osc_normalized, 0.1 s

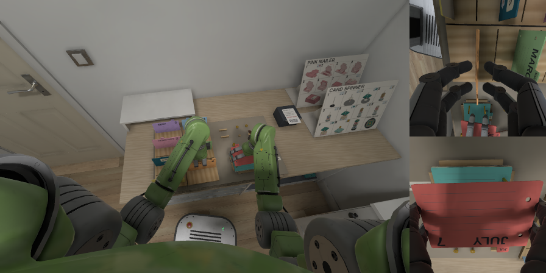R 468 -173 95, 13 2 -99, -26 96 -2, 126, tips 18 -80 142, 18 82 141, -18 81 141, -18 -81 141. L 398 63 148, 0 0 -100, 97 25 0, 16, tips 18 16 147, 18 -16 147, -18 -16 146, -18 16 146. Base. Camera 99 7 857, 51 5 -86, 10 -99 0

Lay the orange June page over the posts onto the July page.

[-0.011, -0.024, -0.073, -0.018, 0.062, -0.005, -1.00, 0.000, 0.000, 0.000, 0.000, 0.000, 0.000, 0.000, 0.000, 0.000, 0.000, 0.000, 0.000, 0.000, 0.000, 0.000, 0.000, 0.000, 0.000, 0.74, 0.000, 0.000, 0.000, 0.000, 0.000, 0.000, 0.000, 0.000, 0.000, 0.000, 0.000, 0.000, 0.000, 0.000, 0.000]
